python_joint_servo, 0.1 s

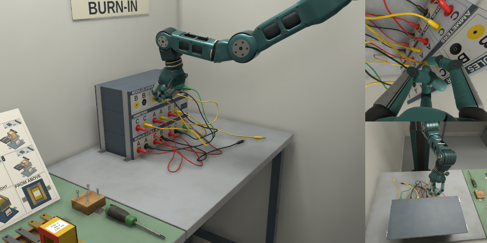R joints -10 51 49 -9 -110 9, 684 55 1063, 53 -16 -84, 85 9 52, 19, tips 0 29 106, 11 6 150, -10 6 150. Torso joints 836. Base. Camera -133 1079 1441, 55 -77 -34, -82 -58 -1
arm.servo_j([-0.178, 0.887, 0.861, -0.158, -1.917, 0.157])
arm.gripper.move(0.019)
arm.move_thumb(0.000, 0.029, 0.106)
arm.move_index(0.011, 0.006, 0.150)
arm.move_middle(-0.010, 0.006, 0.150)
torso.move(0.836)
base.move(0.000, 0.000, 0.000)

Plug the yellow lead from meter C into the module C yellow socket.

arm.servo_j([-0.178, 0.888, 0.858, -0.158, -1.914, 0.157])
arm.move_thumb(0.000, 0.030, 0.106)
arm.move_index(-0.010, -0.006, 0.134)
arm.move_middle(0.011, -0.006, 0.134)
